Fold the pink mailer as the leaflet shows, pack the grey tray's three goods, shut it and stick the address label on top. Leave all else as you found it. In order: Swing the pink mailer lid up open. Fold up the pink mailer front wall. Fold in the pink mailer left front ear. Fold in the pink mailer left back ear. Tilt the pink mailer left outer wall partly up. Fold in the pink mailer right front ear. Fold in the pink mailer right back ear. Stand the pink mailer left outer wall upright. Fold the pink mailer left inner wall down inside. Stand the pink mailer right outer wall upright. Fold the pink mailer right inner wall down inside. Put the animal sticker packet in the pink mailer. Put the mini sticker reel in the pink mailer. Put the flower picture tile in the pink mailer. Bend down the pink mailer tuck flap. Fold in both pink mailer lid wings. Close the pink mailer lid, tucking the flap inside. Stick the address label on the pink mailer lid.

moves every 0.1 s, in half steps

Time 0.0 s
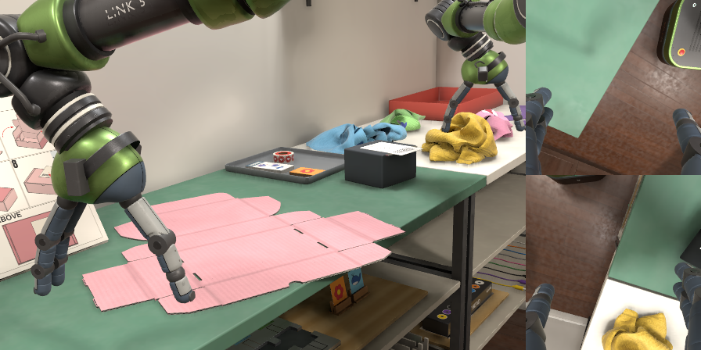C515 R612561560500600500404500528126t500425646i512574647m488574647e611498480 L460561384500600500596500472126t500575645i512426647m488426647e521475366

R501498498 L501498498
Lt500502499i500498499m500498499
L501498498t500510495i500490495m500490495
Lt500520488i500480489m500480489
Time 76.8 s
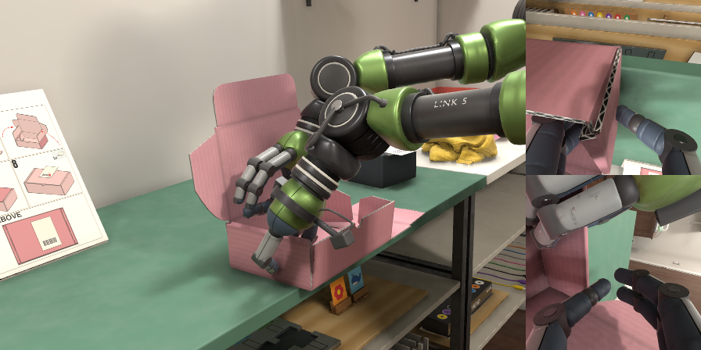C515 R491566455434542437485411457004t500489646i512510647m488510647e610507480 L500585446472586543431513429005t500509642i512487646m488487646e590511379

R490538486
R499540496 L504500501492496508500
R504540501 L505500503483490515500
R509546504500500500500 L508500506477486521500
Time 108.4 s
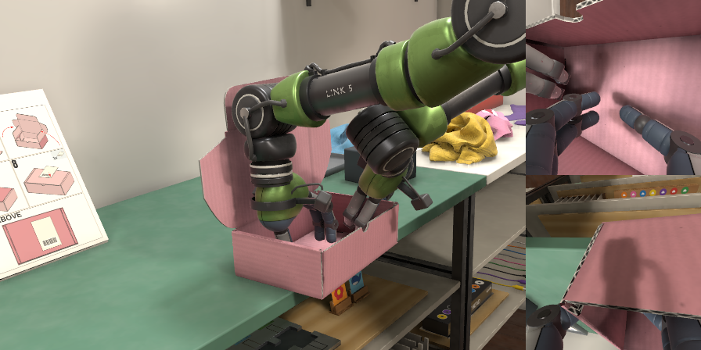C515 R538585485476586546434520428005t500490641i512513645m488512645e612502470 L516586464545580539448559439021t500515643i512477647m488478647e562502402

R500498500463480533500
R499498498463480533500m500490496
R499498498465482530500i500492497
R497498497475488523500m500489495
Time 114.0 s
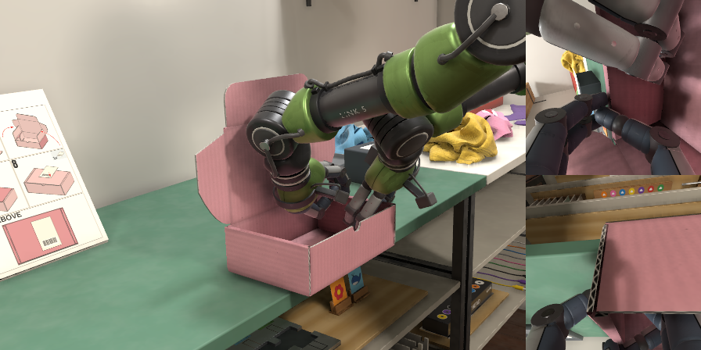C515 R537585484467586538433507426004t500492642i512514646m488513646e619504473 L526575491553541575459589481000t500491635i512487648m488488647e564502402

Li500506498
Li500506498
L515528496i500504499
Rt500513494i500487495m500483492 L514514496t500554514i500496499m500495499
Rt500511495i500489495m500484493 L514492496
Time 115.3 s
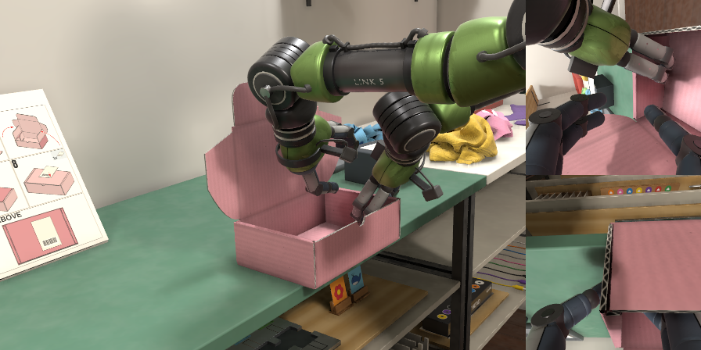C515 R542585492466587536436507423005t500492642i512515647m488513646e627506476 L528557480553545572455587479036t500537649i512484647m488484646e574505392

R537502552501490502500m500488495 L507466395482518550500t500475497
R535502553500490500500 L503472394479522561500t500487497
R533502553502492499500t500506498i500492497m500490496 L501476394480522563500t500494499
R533502553502492499500t500507497i500491496m500489495 L501478394478524566500
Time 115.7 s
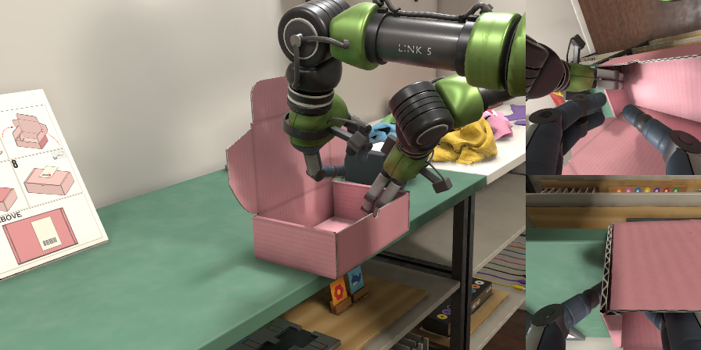C515 R547585500464587534441507420005t500492642i512515647m488513646e635506479 L528553463542568561428565477017t500518646i512484647m488484646e586507383

R526500543502492501500t500508497i500490496m500488495 L503480394478524566500
L502478392478524566500
R509500512 L504478391478524566500
R505500503500500500500t500506498i500492498m500490496 L502478392476522566500
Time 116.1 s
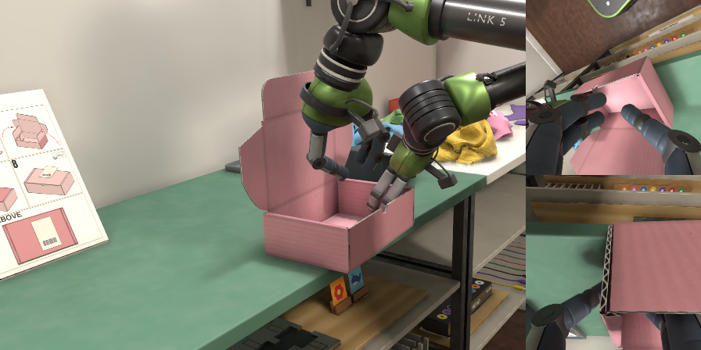C515 R549585505462586534443507418005t500492642i512515647m488513646e640507479 L528550445520586547407532482016t500517646i512484647m488484646e600505372

Rt500505499i500493498m500491496 L503480394476522566500
Rt500504499i500494498 L503480394476522566500t500501500i500499500m500499500
Rt500506498i500492497m500490496 L505480393478524566500t500509500i500491500m500491500
Rt500508497i500491497m500489496 L505480393478524566500t500510500i500489500m500490500
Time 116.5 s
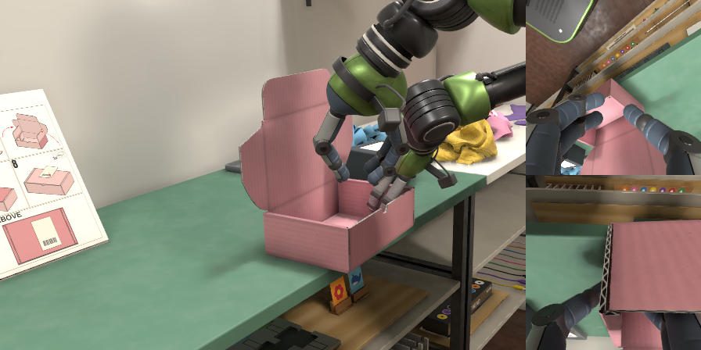C515 R549585505463586534443507418005t500492643i512515647m488513646e640507479 L527547428492593535400494493025t500522646i512480647m488480646e616498360

Rt500509496i500490496m500488495 L505482393478522566500
L505482393478522566500t500504500
Rt500507497i500491497m500489495 L506486415482518555500m500498500
Rt500505498i500493498m500491496 L505490449488512534500
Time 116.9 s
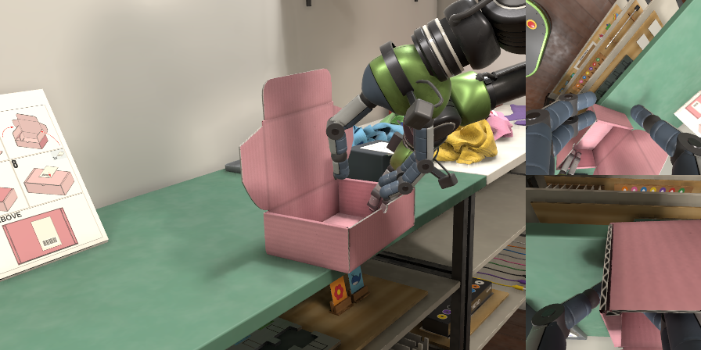C515 R550585505463586534443507418005t500492642i512515647m488513646e640507479 L527545412464590527408461507037t500528646i512473647m488474646e635486354

L503496479
hold
hold
hold
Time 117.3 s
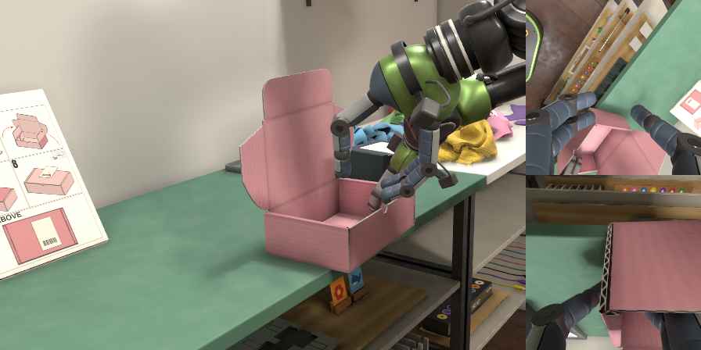C515 R550585505463586534443507418005t500491643i512515647m488513646e640507479 L527544410461588526410458509037t500528646i512473647m488473646e639484355

Rt500507497i500492497m500490496 B501499500
Rt500509497i500491497m500489496 B510496499
Rt500507497i500492497m500490496 B525491498
Rt500505498i500494498m500491497 B539485497
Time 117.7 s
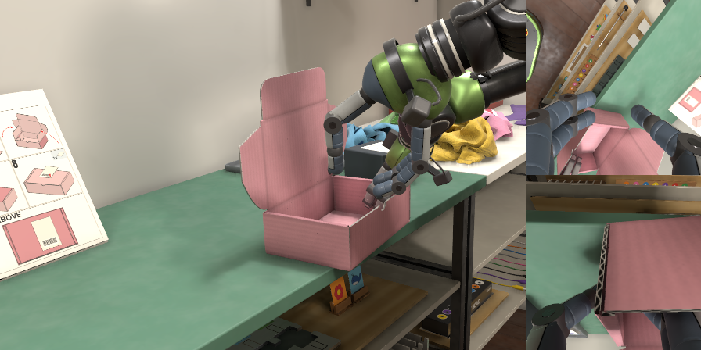C515 R547584509462586535442507419005t500492643i512514647m488513646e637507483 L524544414461588527410457509037t500528646i512473647m488473646e636484358

R490508511m500491496 B547481497
Rt500507497i500493498m500489496 B548481497
Rt500506498i500494498m500491496 B541484498
Rt500507497m500491496 B527490498
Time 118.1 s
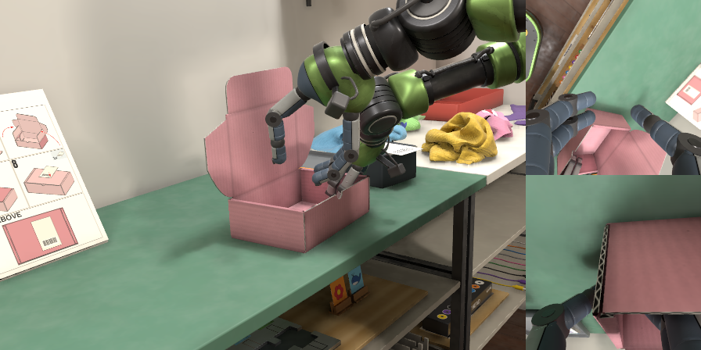C515 R532585528463587534442507419005t500491643i512514647m488513646e625506499 L509545434462589526410458510037t500528646i512473647m488473646e623484374

Rt500508497i500493498m500490496 L511496489 B511496499
Rt500510496i500492498m500489496
Rt500511495i500492497m500488496
Rt500509496i500493498m500491497
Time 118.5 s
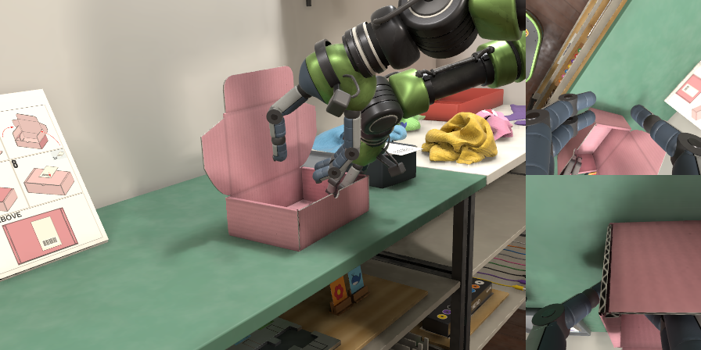C515 R534585527463586534442507419005t500491643i512514647m488512646e624507501 L510544432461588527410457509037t500528646i512473647m488473646e621483376

Rt500507497i500495498m500493497
hold
hold
hold
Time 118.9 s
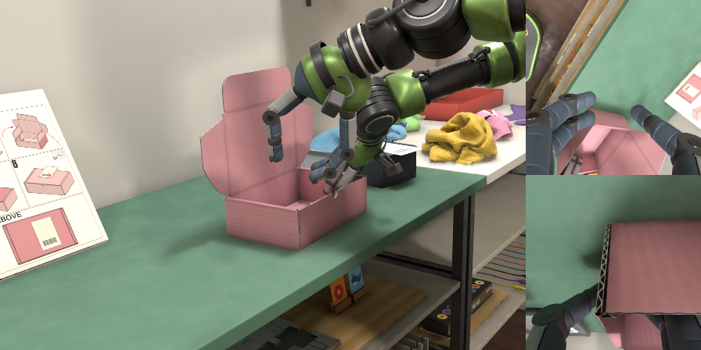C515 R532585528463587534442507419005t500491643i512514647m488513646e623507501 L509544434462588526410458510037t500528646i512473647m488473646e621484376

Rt500508496i500493498m500491497
Rt500510495i500492497m500490496
Rt500508496i500493498m500491497
Rt500507497i500495498m500492497
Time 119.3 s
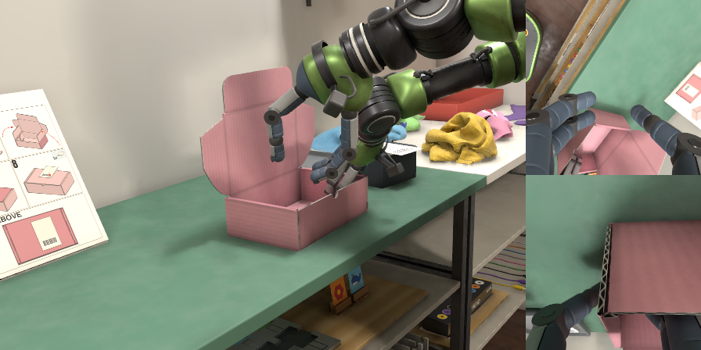C515 R533585527463586534442507419005t500491643i512514647m488513646e623507501 L509544433461588527410458510037t500528646i512473647m488473646e621484376

hold
Rm500493497
Rt500503499i500497500m500496499
Rt500499500i500500501m500500501
Rt500498500i500501500m500502500
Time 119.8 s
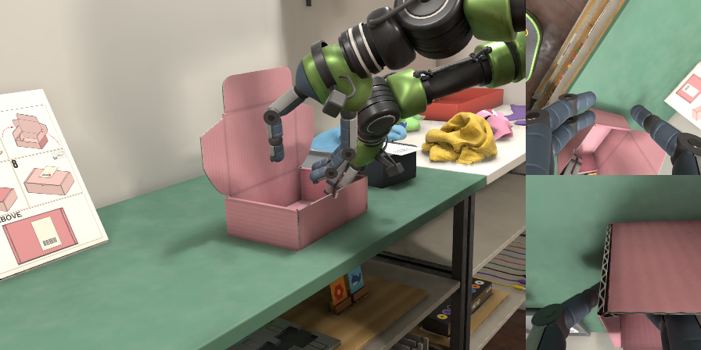C515 R533585528463586534442507419007t500491643i512515647m488514647e623507501 L509544433461588527410458510037t500528646i512473647m488473646e621484376

Rt500497500i500503500m500503500
Rt500497500i500504499m500504499
Rt500492501i500506500m500506500
Rt500492501
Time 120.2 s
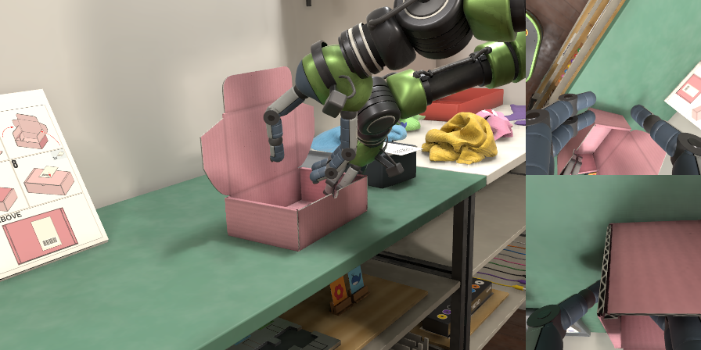C515 R533585528463586534442507419015t500486643i512519647m488518646e623507501 L509544433461588527410458510037t500528646i512473647m488473646e621484376

Rt500492502i500503500
Rm500502500
Rt500497501
R500486500
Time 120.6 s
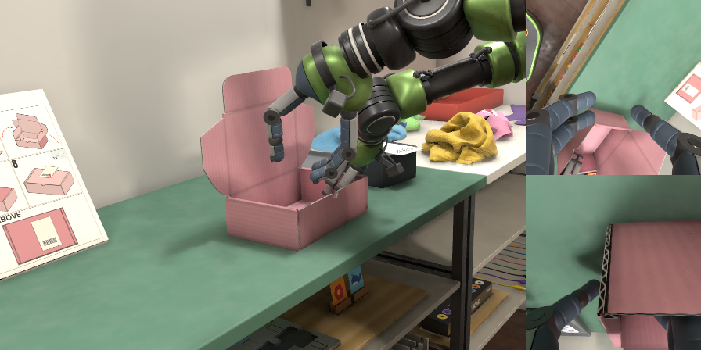C515 R533585528463586534442507419026t500478645i512522647m488521646e623507501 L509544433461588527410458510037t500528646i512473647m488473646e621484376

R500466500
R500440500
R502416499
R502404501
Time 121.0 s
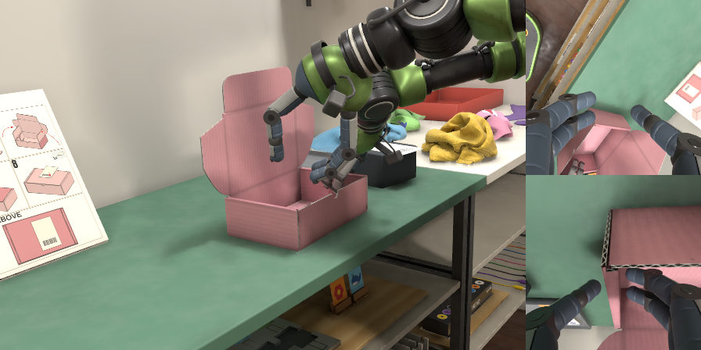C515 R533578528463586534442507419026t500478645i512522647m488521646e625506501 L509544433461588527410458510037t500528646i512473647m488473646e621484376

R503404503498498499500
R506418521497496495500
R510436547494494491500
R518454574491494490500
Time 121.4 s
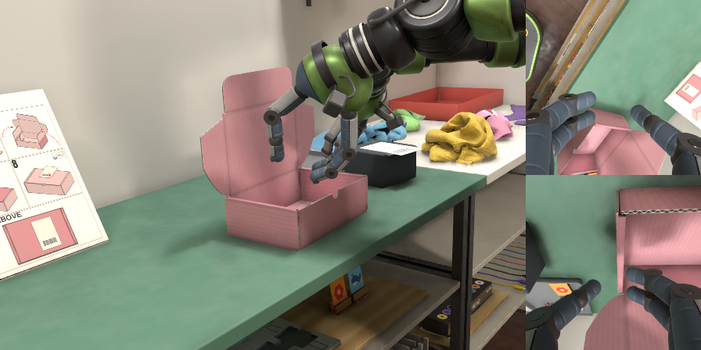C515 R534564530465588532443507418026t500478645i512522647m488521646e629506501 L509544433461588527410458510037t500528646i512473647m488473646e621484376

R521464594491494488500
R522468604491494488500
R520468606491492488500
R512466607490492486500
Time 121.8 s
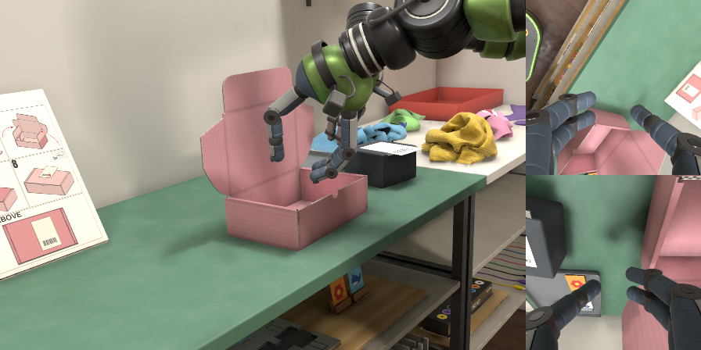C515 R537558546469592525447505415026t500478645i512522647m488521646e629506500 L509544433461588527410458510037t500528646i512473647m488473646e621484376

R499462606490492484500
R487462605489492482500
R474462602489492482500
R462462599487492483500
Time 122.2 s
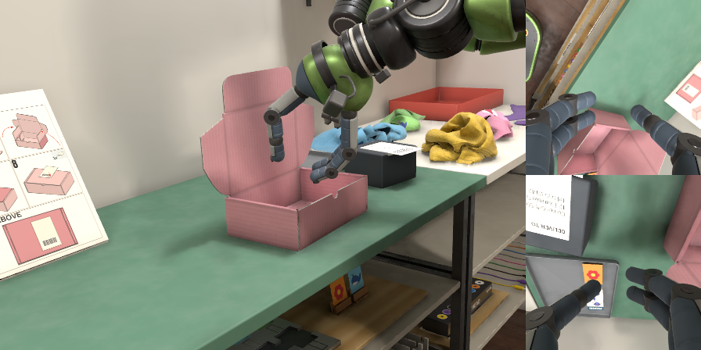C515 R536553562477596517452504413026t500478645i512522647m488521646e619506503 L509544433461588527410458510037t500528646i512473647m488473646e621484376

R451462594487492483500
R441464590487492483500
R434466586489494482500
R429468581489496482500
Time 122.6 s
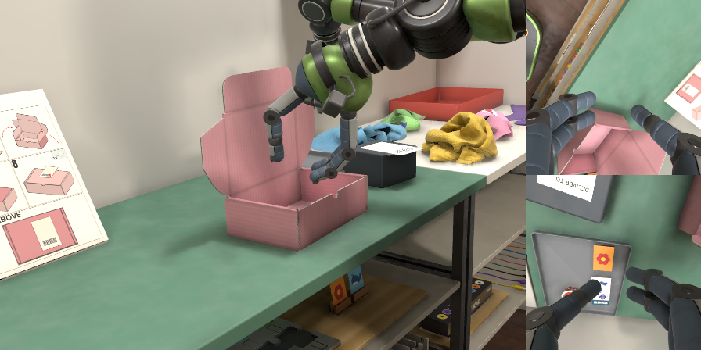C515 R527547577486599509456502410026t500478645i512522647m488521646e601503513 L509544433461588527410458510037t500528646i512473647m488473646e621484376

R426470580490496484500t500499500m500501500
R426470580490498486500t500490500i500509500m500509500
R429470581493500488500t500482500i500517500m500518500
R433470584493500489500t500482500i500519500m500519500
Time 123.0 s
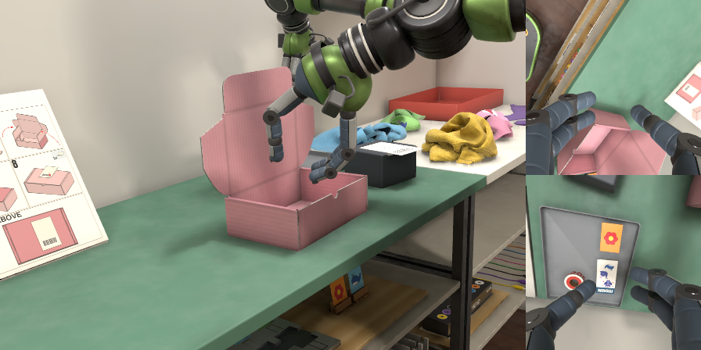C515 R515543590495600503457500410043t500469646i512529647m488529647e583494526 L509544433461588527410458510037t500528646i512473647m488473646e621484376

R436470585495502489500t500488500m500513500
R451476571
R470484543499500496500
R490492517499500498500
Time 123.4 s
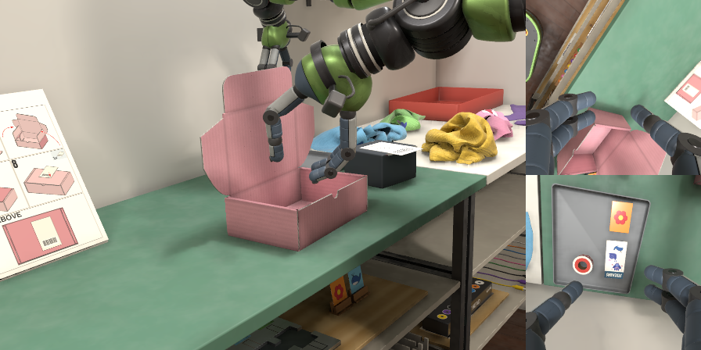C515 R506539602500600500456500410067t500458646i512542647m488541647e570482537 L509544433461588527410458510037t500528646i512473647m488473646e621484376

hold
hold
hold
R501500498
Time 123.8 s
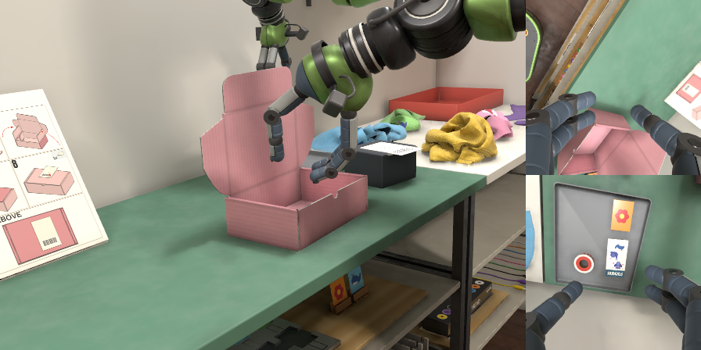C515 R506539603500600500456500410067t500457646i512542647m488542647e569481538 L509544433461588527410458510037t500528646i512473647m488473646e621484376

R499508498e498506501 L500508500e498510501
R499520498e498520501 L502520499e498522501
R502536499e498538501 L502538499e498540501
R502552499e500550500 L501554498e498552501
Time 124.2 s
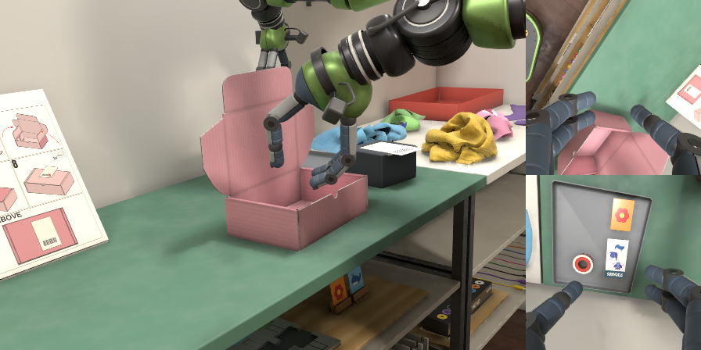C515 R506542603500600500457500410067t500457646i512542647m488542647e569483538 L509547433461588527410458510037t500528646i512473647m488473646e621487376

R504566499e500556500 L501566498e496560501
R501566498e498556501 L502566499e498560501
R501564498e498556501 L502564499e498560501
R501556498e498556501 L502558499e498558501
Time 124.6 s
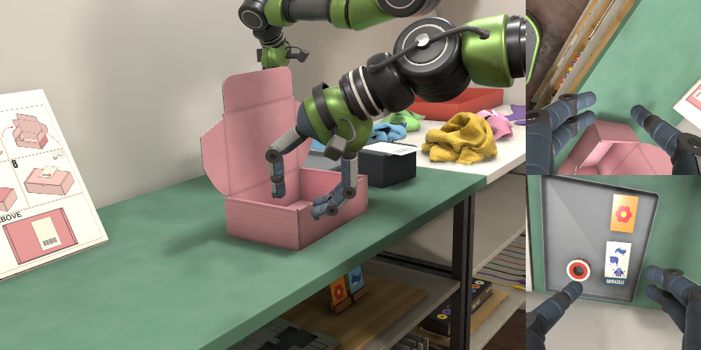C515 R506552603500600500456500410067t500457646i512542647m488542647e569493538 L509558433461588527410458510037t500528646i512473647m488473646e621496376

R502554499e500556500 L502556499e498558501
R502554499e500556500 L502556499e498558501
R502556499e498556501 L502556499e498558501
R501554498e498556501 L502554499e498558501
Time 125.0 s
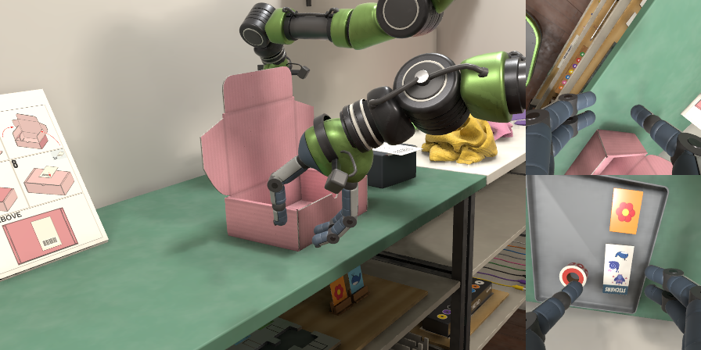C515 R506562603500600500456500410067t500457646i512542647m488542647e569502538 L509567433461588527410458510037t500528646i512473647m488473646e620505376

R501554498e498556501 L501554498e500558500
R501552498e500556500 L501552498e500558500
R502544499e500556500 L501546498e500556500
R502530499e500544500 L502532499e500544500
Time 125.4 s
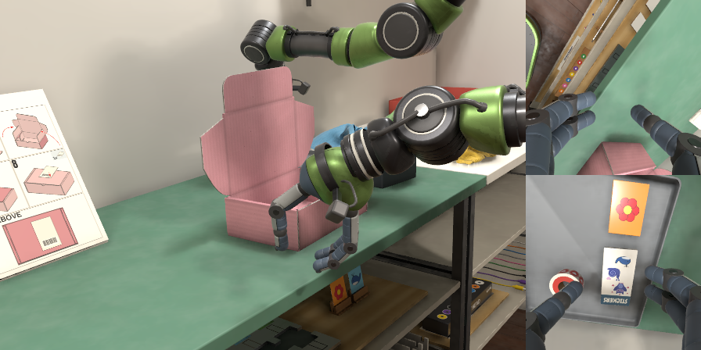C515 R506570603500600500457500410067t500457646i512542647m488542647e569511538 L509576433461588527410458510037t500528646i512473647m488473646e621514376

hold
hold
hold
hold
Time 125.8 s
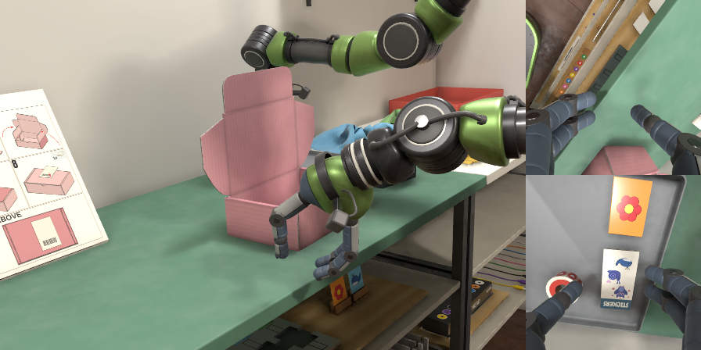C515 R506572603500600500456500410067t500457646i512542647m488542647e569514538 L509578433461588527410458510037t500528646i512473647m488473646e621517376

R497530495500498500500
R493558489500496500500
R493574489500494500500
R495570491
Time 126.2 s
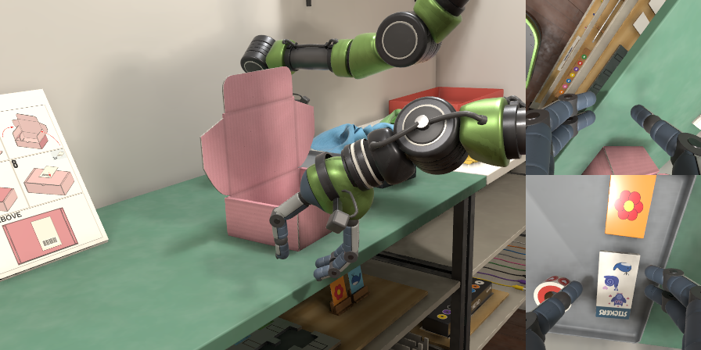C515 R505579602500600500458500409067t500457646i512542647m488542647e568514538 L509578433461588527410458510037t500528646i512473647m488473646e621517376

R498558494
R501546496
R501528498
hold
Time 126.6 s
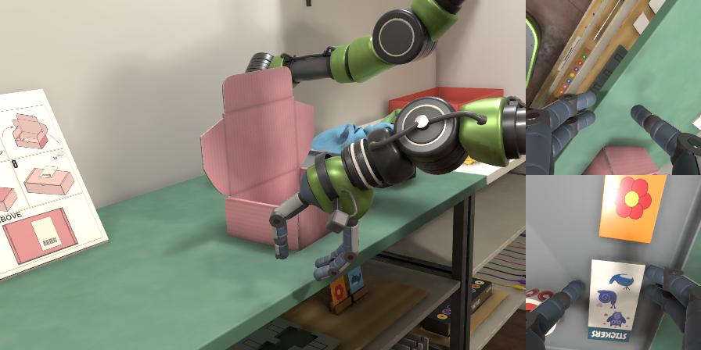C515 R504587601500600500459500409067t500457646i512542647m488542646e567512538 L509578433461588527410458510037t500528646i512473647m488473646e621517376

hold
R504508499500500500500t500504500i500496500m500496500
Rt500505500i500495500m500495500
hold
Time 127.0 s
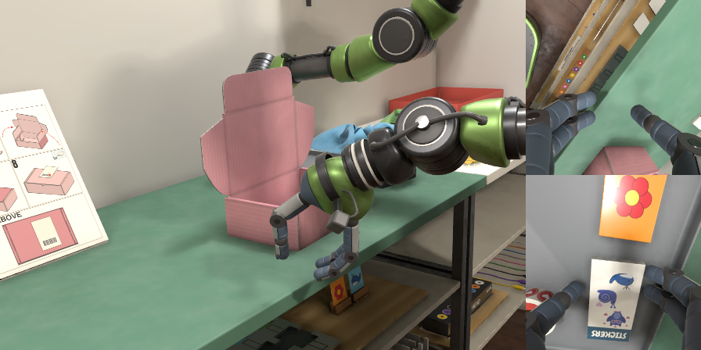C515 R504587601500600500459500409065t500459645i512541646m488540646e567512539 L509578433461588527410458510037t500528646i512473647m488473646e621517376

Rt500505500i500495500m500495500
Rt500505500i500495500m500495500
Rt500505500m500495500
Rt500505500i500495500m500495500
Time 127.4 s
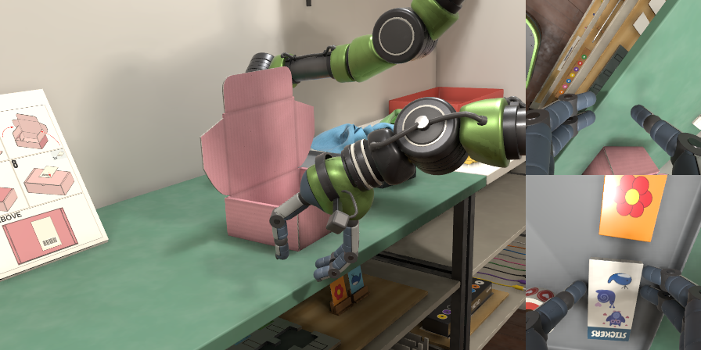C515 R504587602500600500459500409058t500462645i512538646m488536646e567512539 L509578433461588527410458510037t500528646i512473647m488473646e621517376

Rt500505500i500495500m500495500
Rt500505500m500495500
Rt500505500i500500501m500495500
Rt500499500m500499500
Rt500504499i500497500m500498500
Rt500508498i500493499m500494499
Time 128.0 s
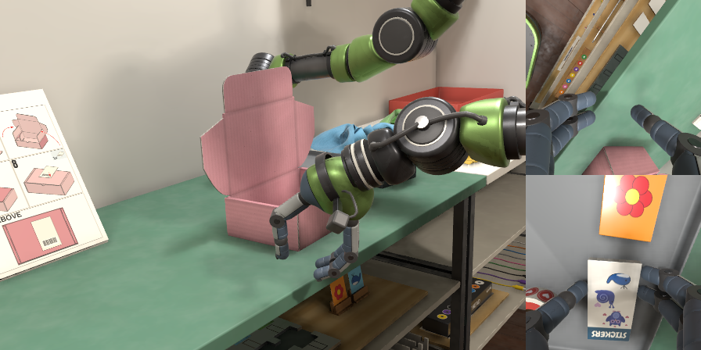C515 R504587602500600500459500409053t500464645i512537646m488533646e567512539 L509578433461588527410458510037t500528646i512473647m488473646e621517376

Rt500512498i500491499m500492499
hold
Ri500490499m500491499
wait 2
R504482499
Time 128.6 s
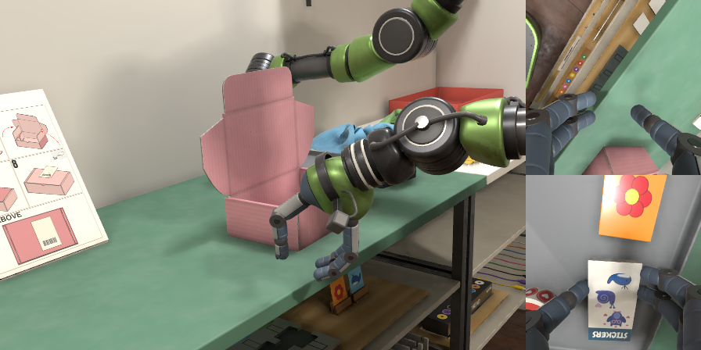C515 R504587601499600500459499409051t500466645i512536646m488532646e567512539 L509578433461588527410458510037t500528646i512473647m488473646e621517376

R506458498
R507436496501496498500
R513426486503490495500
R532430465502480493500
